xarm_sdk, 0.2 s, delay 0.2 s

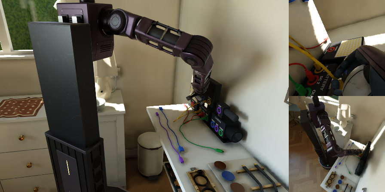R 401 -432 140, 35 -33 -88, 75 66 6, 0, tips 14 31 91, 16 45 92, 6 37 57, -8 35 50, -18 34 45. Base. Camera -600 -649 592, 80 46 -39, 50 -87 1
arm.set_servo_cartesian([400.7, -432.2, 140.5, 176.4, 28.7, 129.5])
arm.set_gripper_position(0)
arm.move_thumb(14.2, 30.5, 90.6)
arm.move_index(15.7, 45.4, 91.9)
arm.move_middle(5.7, 37.3, 57.0)
arm.move_ring(-8.0, 34.8, 49.9)
arm.move_little(-17.7, 34.3, 45.3)
base.move(0.0, 0.0, 0.0)

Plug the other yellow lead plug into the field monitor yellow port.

arm.set_servo_cartesian([402.2, -431.8, 138.7, 175.9, 25.9, 129.3])
arm.move_thumb(15.4, 33.6, 89.5)
arm.move_index(16.3, 42.2, 90.0)
arm.move_middle(5.7, 37.3, 57.2)
arm.move_ring(-8.9, 35.5, 49.1)
arm.move_little(-17.7, 34.2, 44.7)
